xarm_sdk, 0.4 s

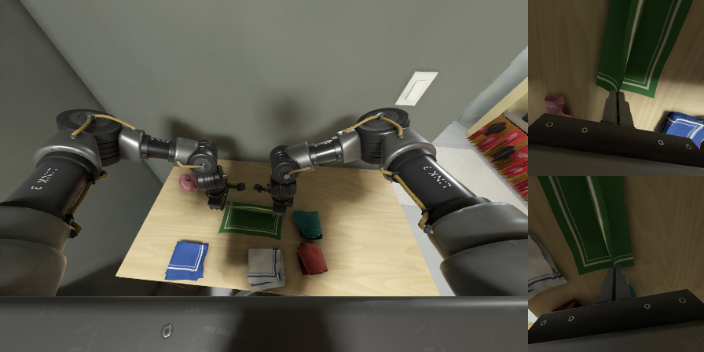R 451 -59 861, 10 -1 -99, 99 -13 10, 2. L 478 162 860, 10 -1 -100, -99 13 -10, 2. Base. Head 0 52. Camera 124 1 1502, 61 0 -79, 0 -100 0
right.set_servo_cartesian([451.0, -58.6, 860.8, 174.2, 0.0, 82.6])
right.set_gripper_position(18)
left.set_servo_cartesian([477.7, 161.7, 859.8, -174.4, -0.1, -97.5])
left.set_gripper_position(16)
base.move(0.0, 0.0, 0.0)
head.move(0.0, 52.1)

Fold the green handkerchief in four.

right.set_servo_cartesian([393.7, -49.4, 813.5, 172.2, 0.0, 82.6])
right.set_gripper_position(45)
left.set_servo_cartesian([420.4, 171.1, 813.4, -172.2, 0.2, -97.5])
left.set_gripper_position(0)
